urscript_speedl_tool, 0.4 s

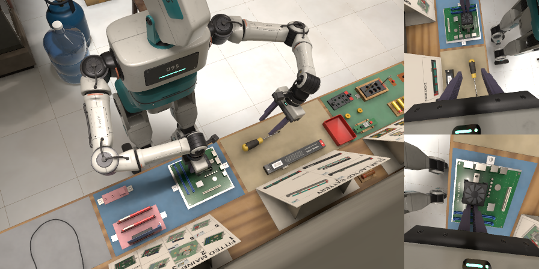R 77 1286 444, 0 100 0, 45 -1 -89, 8. L 366 1151 587, -30 94 -16, -47 0 88, 59. Base. Camera 1335, 8 90 42, 100 -9 0

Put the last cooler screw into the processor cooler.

speedl(in_tool([0.005, 0.006, 0.008, 0.00, 0.01, 0.01]), a=5) # right
rq_move(255) # right
speedl(in_tool([0.000, 0.000, 0.000, 0.00, 0.00, 0.00]), a=5) # left
rq_move(138) # left
set_base([0.000, 0.000, 0.000])
